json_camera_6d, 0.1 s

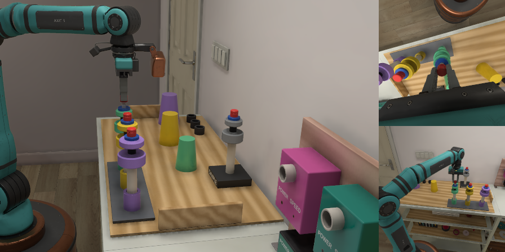R -201 -93 1300, -4 94 33, -20 -33 92, 23. Base. Camera 1436, 4 -94 -33
{"arm": {"position": [-0.201, -0.093, 1.300], "rotation": [-0.980, 0.027, -0.199, -0.196, -0.332, 0.923], "gripper": 0.023}, "base": [0.000, 0.000, 0.000]}

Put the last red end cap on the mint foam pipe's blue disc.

{"arm": {"position": [-0.201, -0.083, 1.303], "rotation": [-0.980, 0.027, -0.199, -0.197, -0.331, 0.923], "gripper": 0.013}, "base": [0.000, 0.000, 0.000]}
